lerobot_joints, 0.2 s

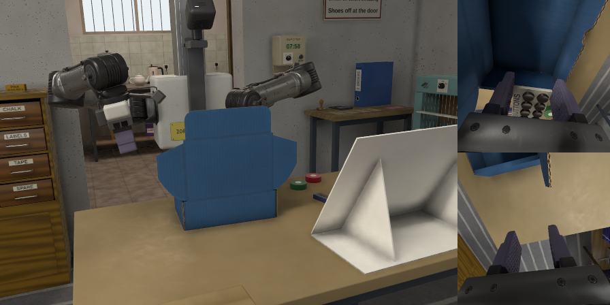R joints 111 36 -101 63 113 -95 -61, 641 -288 228, -1 17 -98, 100 -3 -2, 42. L joints 107 13 -107 78 109 -82 -31, 581 23 123, 0 0 -100, -100 3 0, 54. Torso joints 173. Base. Camera 1599 -323 431, -93 27 -24, 29 96 -3
{"right_j1.pos": 110.6, "right_j2.pos": 36.2, "right_j3.pos": -100.6, "right_j4.pos": 62.5, "right_j5.pos": 113.2, "right_j6.pos": -95.4, "right_j7.pos": -61.0, "right_grip.pos": 45, "left_j1.pos": 107.2, "left_j2.pos": 13.2, "left_j3.pos": -106.5, "left_j4.pos": 77.7, "left_j5.pos": 109.3, "left_j6.pos": -82.1, "left_j7.pos": -31.0, "left_grip.pos": 58, "t1.pos": 173.2, "forward.pos": 0.0, "left.pos": 0.0, "turn_left.pos": 0.0}

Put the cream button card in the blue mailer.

{"right_j1.pos": 110.5, "right_j2.pos": 36.3, "right_j3.pos": -100.5, "right_j4.pos": 62.7, "right_j5.pos": 113.2, "right_j6.pos": -95.2, "right_j7.pos": -60.9, "right_grip.pos": 45, "left_j1.pos": 105.0, "left_j2.pos": 6.3, "left_j3.pos": -106.8, "left_j4.pos": 73.3, "left_j5.pos": 108.9, "left_j6.pos": -80.5, "left_j7.pos": -28.5, "left_grip.pos": 54, "t1.pos": 174.1, "forward.pos": 0.0, "left.pos": 0.0, "turn_left.pos": 0.0}
